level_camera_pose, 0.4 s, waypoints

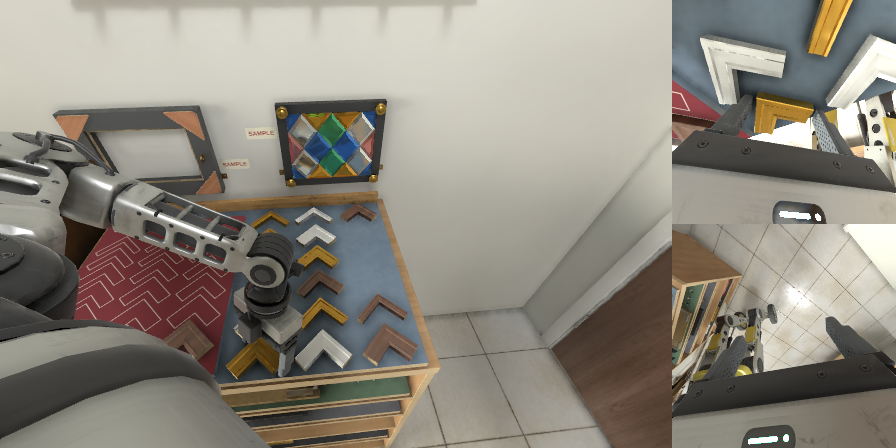R 440 185 -107, 0 100 0, 82 0 -57, 110. L -125 513 220, -15 97 -19, 78 0 -62, 85. Base. Head 35 43. Camera 545, 0 68 73, 100 0 0
R610546223500600500582500443110 L469628305485597481578500438085 B500500500 E500500

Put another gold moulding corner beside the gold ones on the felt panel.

L469628305485597481578500438061
